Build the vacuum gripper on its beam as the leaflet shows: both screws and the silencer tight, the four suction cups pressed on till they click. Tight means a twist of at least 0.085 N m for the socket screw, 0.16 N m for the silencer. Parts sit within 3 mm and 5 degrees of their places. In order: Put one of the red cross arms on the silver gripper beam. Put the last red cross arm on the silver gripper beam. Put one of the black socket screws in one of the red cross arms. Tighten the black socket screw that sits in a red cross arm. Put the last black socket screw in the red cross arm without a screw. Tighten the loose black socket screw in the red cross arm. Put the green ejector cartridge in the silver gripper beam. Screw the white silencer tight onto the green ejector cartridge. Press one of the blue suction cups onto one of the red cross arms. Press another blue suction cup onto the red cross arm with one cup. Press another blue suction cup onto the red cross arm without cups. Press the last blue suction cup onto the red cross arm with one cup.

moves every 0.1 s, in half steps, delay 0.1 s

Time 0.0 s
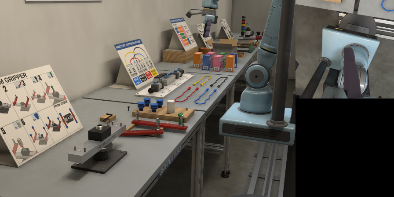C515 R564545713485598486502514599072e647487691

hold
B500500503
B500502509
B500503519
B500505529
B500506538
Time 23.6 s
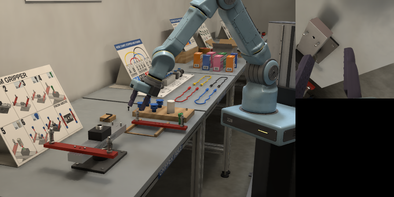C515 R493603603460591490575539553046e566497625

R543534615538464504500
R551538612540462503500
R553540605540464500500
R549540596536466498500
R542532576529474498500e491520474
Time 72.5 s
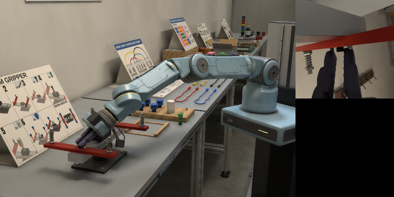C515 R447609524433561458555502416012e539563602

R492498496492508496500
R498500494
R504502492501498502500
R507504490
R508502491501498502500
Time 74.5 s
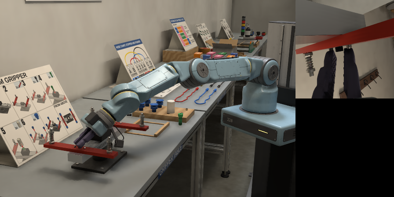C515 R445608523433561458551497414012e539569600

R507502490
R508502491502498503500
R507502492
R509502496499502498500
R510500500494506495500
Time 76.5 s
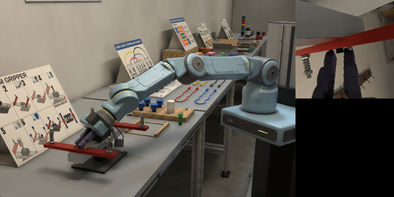C515 R447609524439560449562498422012e536564605

R503500500498480501500
R498500501
hold
hold
R498500501
R498502504500500500488
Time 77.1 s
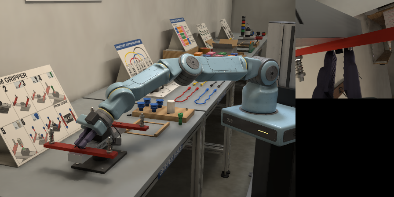C515 R447609524444560442571498430012e533566610

hold
hold
hold
R500502500502502499500
R500502500502508499500
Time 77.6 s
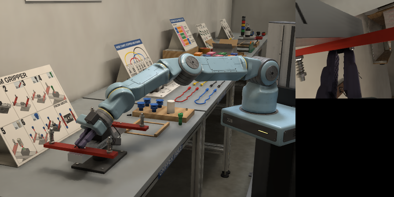C515 R447609524444559442571498430009e533566610

R498500501500516500500
R498500501500520500500
R498500501500520500500
R498500501502520499500
R498500501502520499500
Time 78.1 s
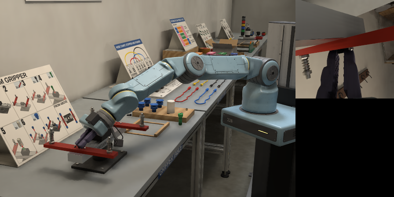C515 R447609524437560450561498420009e536564606

R498498501500520500500
R497498502500520500500
R497498502500520500500
R497498502500518500500
R498498501500512500500
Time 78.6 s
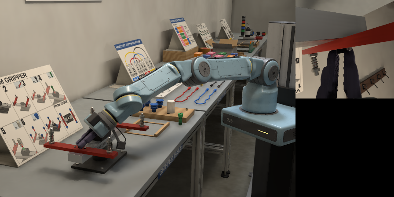C515 R447609524429561463544498410009e541566599

hold
hold
R500500500
hold
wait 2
R500500500500500500515
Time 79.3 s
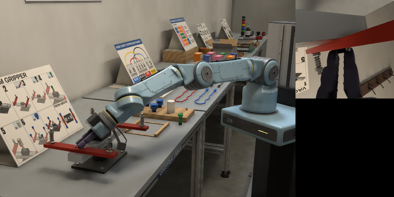C515 R447609524428561467540498408009e542569597

R500498500500500500504
R498498501
R500498500
R499498498
hold
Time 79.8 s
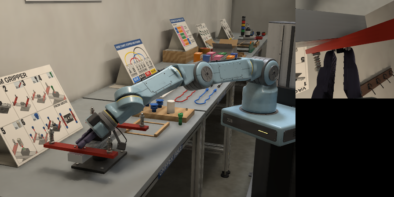C515 R447609524428561467540497408013e542570597

hold
hold
R509478506500500500509
R515456516499502498500
R510444550500504493500
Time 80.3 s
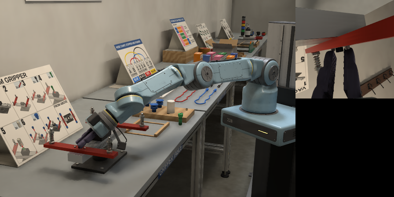C515 R448606525428561467539497408013e542559599

R500454580501506484500
R494448602499508478500
R494448612498508477500
R495454616499508476500
R496466615501508474500
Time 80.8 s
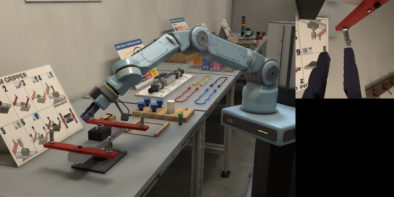C515 R448593546435570470533491406022e539537615

R499480616501510474500
R505494616499510476500
R509508616499510476500e487470590
R511522619501510474500
R513538618502510476500
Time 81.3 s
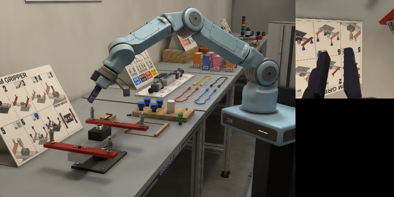C515 R449588577449583476522485404022e536524639

R517546617500512477500
R520552620502512476500
R519550618503512478500
R520550617503512478500
R520548617503512478500
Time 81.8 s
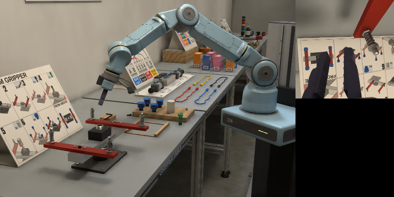C515 R454602613467593482506483402022e534521662

R520550617503512478500e491516569
R522548616505512476500e493520568
R526546618506512478500
R529544618507512480500
R534542619507512480500
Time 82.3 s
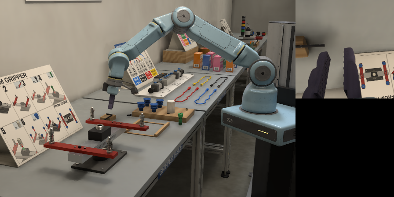C515 R459614642484598488493487401022e533524677

R538540614506514478500
R541536614507514480500
R541534609506512481500
R535528586505510484500e507514542
R525520561504506489500
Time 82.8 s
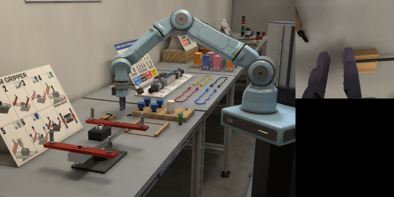C515 R469624674502600495479495402022e534528691

R513508530504502495500
R503502510
hold
R500500500
R501500502
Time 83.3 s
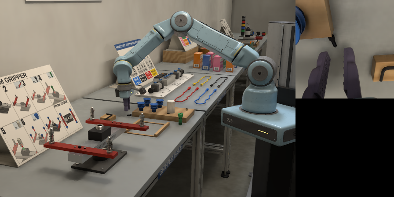C515 R473627682507600497476499403022e535529695

R505510506500498500500
R508522511500494500500
R508524511500492500500
R508518507
R505514504
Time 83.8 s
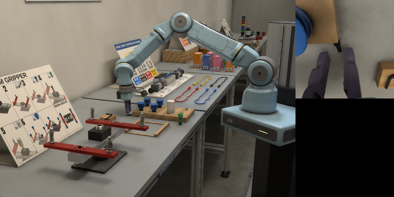C515 R474631684507600497480499402022e535531696

R504514502
R503514500
R504512499
R503508500
hold
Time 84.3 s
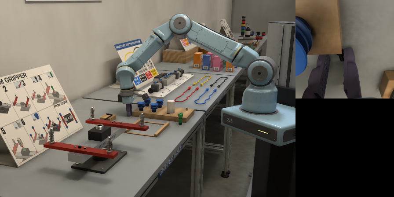C515 R475634684507600497480499402022e534532697

hold
R503504500500498500500
R503504500500498500490
R501502502500500500479
hold
hold
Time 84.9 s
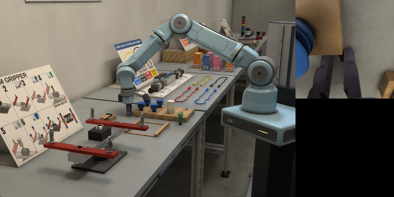C515 R475634685506600498481499402009e534532696

hold
hold
hold
hold
R492494503
R481488504499502498500
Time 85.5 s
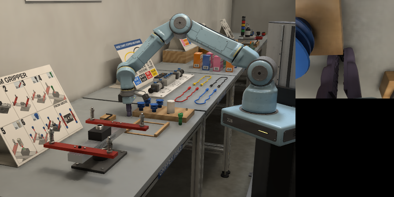C515 R475634685507600498481499402008e534532697

R457490510500506500500
R435498513500508500500
R426502515500510500500
R426500515501510502500
R444502512501508502500
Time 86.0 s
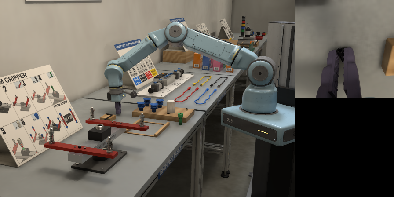C515 R461633688507600497474499403008e529541694

R464506509
R482508506500502500500
R492510503500502500514
R497508500500500500511
hold
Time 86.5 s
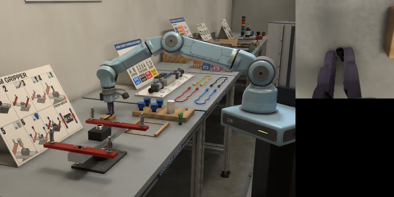C515 R453634690507600497471499404020e525551691

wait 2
R499502498
R499502496501500502500
R499500496504500512500
R498496497507500522500
R499494498510500530500e524444515
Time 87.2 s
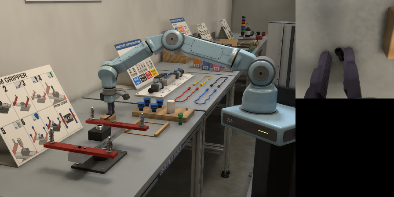C515 R453634689498600500471499404020e527546692

R500494500511500534500
R500496500509500536500
R499496498509502536500
R498496501509502536500
R500498500511500534500
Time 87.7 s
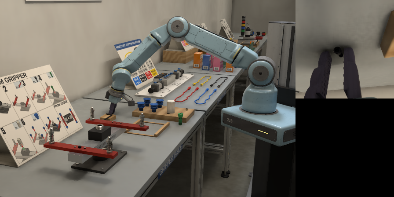C515 R453633689466594510470499404020e531532689

R500498500510500530500
R499498498507500522500
R499500498504500519500
R499500498505500516500
R499498498503500510500
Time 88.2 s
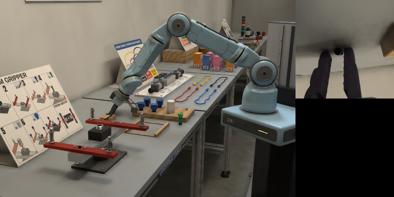C515 R453634689448584515471499404020e530528672

hold
hold
hold
hold
R502500503
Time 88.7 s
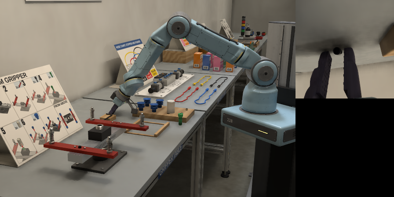C515 R453633689445582516471499404020e530528665

R504500505500500500480
R504500505
hold
hold
hold
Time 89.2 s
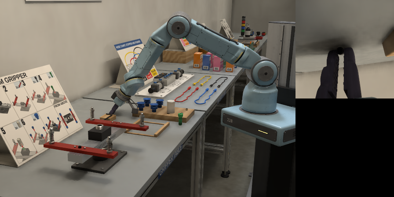C515 R454633690445582516471499404009e530528665

hold
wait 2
R500480500
R499460498
R499452496500498497500
R501460492499494496500
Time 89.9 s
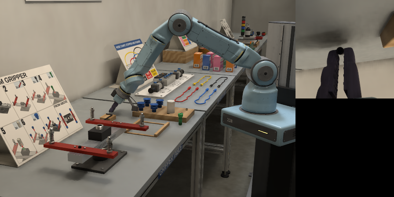C515 R454628690445582516471499404008e533523669

R502468479498486491500
R502476463498478487500
R502480453498472484500e517496570
R504482442497466480500e510506560
R505484434498460477500
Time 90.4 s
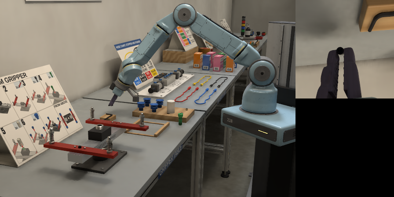C515 R454620682452587507486500401008e537519683

R507482430500454473500
R510478420503448470500
R513476410508442467500
R516476408512440466500
R519476406515440466500
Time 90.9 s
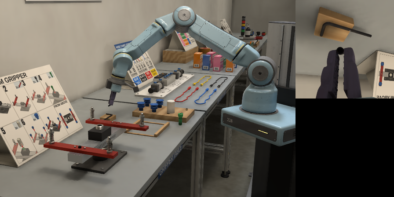C515 R457614662477597493531500405008e535525689

R520478410518440471500
R521478412522440473500
R521476412526440475500
R521476414529440478500
R518476414530440480500
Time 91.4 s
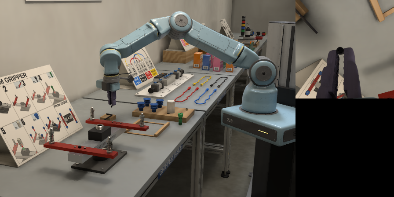C515 R463607634506599509581500442008e528530661

R517476415532440486500e503518393
R517476415533440490500e511516397
R516482418535440494500
R517490415535440496500
R518496417536440501500
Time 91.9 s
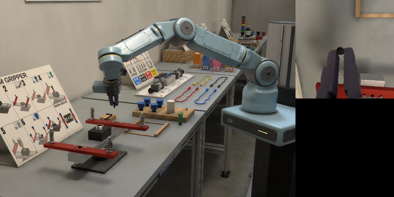C515 R467601611501590543600500496008e532535632

R519504416534440505500
R519512416532440509500
R521518417530440513500
R518516427525448514500e530498450
R514512442518460511500e521500464
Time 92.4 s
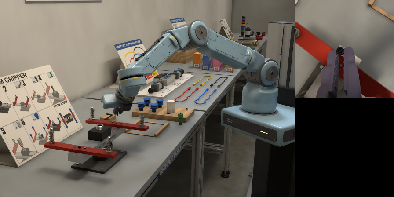C515 R472604591469574559589500546008e540535615

R508510467510476507500
R505504486505490504500
hold
hold
R498500501
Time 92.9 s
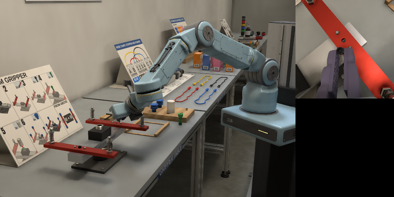C515 R474606582452566558577500563008e543535609

R493500508498500501500
R485502524496500501500
R483502530494500499500
R489506518
R497508502
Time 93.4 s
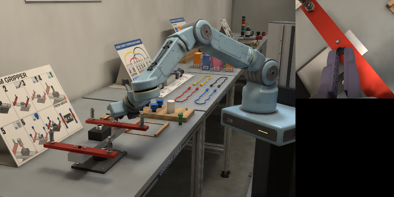C515 R472606586452567556577502563008e542533613

hold
hold
hold
hold
R500502500502500499500
R501506502
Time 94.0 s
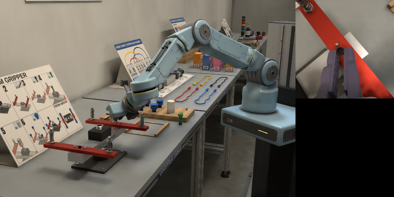C515 R471607586453568556577501563008e541534613

R500508500
R498508501
R500510500
R500508500
hold
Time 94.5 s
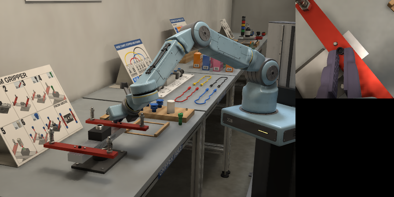C515 R471609587453568557577501563008e541535613

hold
R500500500500500500514
R501500502500500500503
hold
R501500502
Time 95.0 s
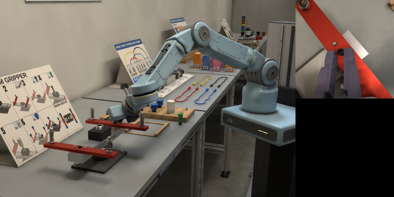C515 R472609587453568557577501563012e541535613

hold
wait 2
R498496504492494493500
R493494508485488486500
R492496509481476482500
R497502502483464480500e481470569
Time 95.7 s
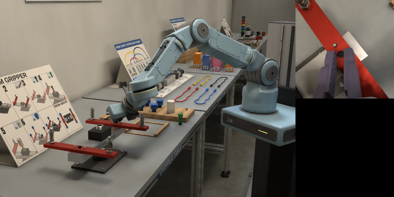C515 R471608588454574548573501568012e539531620

R498500501485456484500
R497502500489452486500
R499502498493450490500
R497502500496454495500
R493502500499460498500
